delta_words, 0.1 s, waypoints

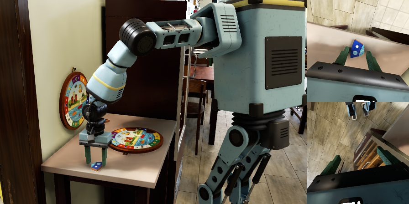R 369 239 1532, 0 100 0, -85 0 -53, 110. L -200 546 958, 0 100 -1, -98 0 21, 52. Base. Camera 569, 1 30 95, 100 -4 0

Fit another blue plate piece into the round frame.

R right 0 L down 6 tipaway 0 B500500500
